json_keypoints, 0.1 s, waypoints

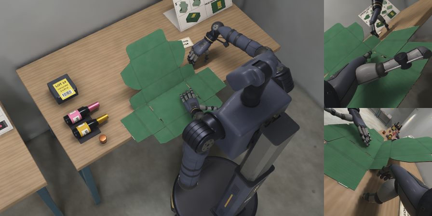R 570 -252 811, 0 10 -99, 0 99 10, 64, tips 36 6 123, 21 85 125, 4 85 125, -13 87 122, -27 88 109. L 365 -48 761, 24 -15 -96, -89 37 -28, 96, tips 122 -1 32, 26 -146 94, 5 -145 110, -16 -136 107, -38 -122 86. Base. Camera -336 769 2502, 39 -34 -86, -60 -80 4
{"right": {"points": [570.5, -264.7, 930.5, 569.8, -294.1, 806.8, 570.3, -210.2, 815.6], "thumb": [36.2, 6.0, 123.4], "index": [20.6, 85.4, 125.1], "middle": [3.9, 85.5, 125.0], "ring": [-12.8, 86.5, 122.0], "little": [-27.1, 88.2, 109.4]}, "left": {"points": [336.3, -29.9, 876.1, 314.0, -26.9, 744.7, 416.7, -69.6, 777.5], "thumb": [121.6, -0.9, 31.8], "index": [26.3, -145.8, 94.3], "middle": [5.3, -145.2, 110.0], "ring": [-15.6, -135.6, 106.9], "little": [-37.7, -122.4, 86.5]}, "base": [0.0, 0.0, 0.000]}

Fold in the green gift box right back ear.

{"right": {"points": [569.3, -265.8, 930.1, 569.1, -294.5, 806.2, 569.0, -210.9, 815.4], "thumb": [24.0, 6.9, 124.4], "index": [20.6, 85.5, 125.1], "middle": [3.9, 85.3, 124.9], "ring": [-12.9, 86.3, 122.0], "little": [-28.0, 91.8, 108.0]}, "left": {"points": [335.7, -31.2, 895.6, 305.5, -23.3, 766.0, 410.2, -66.6, 790.9], "thumb": [121.5, -0.8, 31.8], "index": [27.3, -147.0, 92.6], "middle": [8.1, -149.4, 106.7], "ring": [-12.8, -141.6, 101.2], "little": [-38.4, -124.6, 83.1]}, "base": [-0.1, 0.0, 0.000]}
